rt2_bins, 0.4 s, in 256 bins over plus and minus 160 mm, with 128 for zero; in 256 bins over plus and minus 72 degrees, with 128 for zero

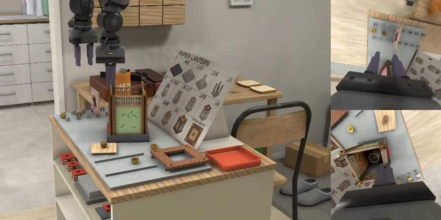R 327 57 961, 0 0 -100, -94 34 0, 4. L 298 270 994, 0 0 -100, 100 0 0, 35. Base. Camera -182 -1397 1362, 42 85 -31, 90 -44 2

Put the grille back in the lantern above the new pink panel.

0 128 128 115 128 128 128 255 128 128 128 128 128 128 161 128 128 128
